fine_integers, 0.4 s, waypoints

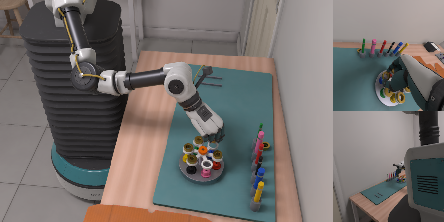R 525 -590 114, 16 15 -98, 70 -71 0, 13, tips 16 26 124, 15 64 126, 7 45 63, -10 43 57, -22 42 51. Base. Camera 395 -1373 970, -2 72 -69, 100 2 0
52463,-58970,11370,-28195,-11500,-3118,1324,1561,2649,12425,1507,6428,12561,667,4518,6301,-1018,4297,5654,-2193,4180,5129,0,0,0

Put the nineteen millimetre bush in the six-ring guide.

52603,-59791,10711,-28309,-11396,-3075,0,1554,3291,12279,1609,5726,12372,664,4520,6281,-1028,4298,5639,-2159,4183,5122,-14,-41,0
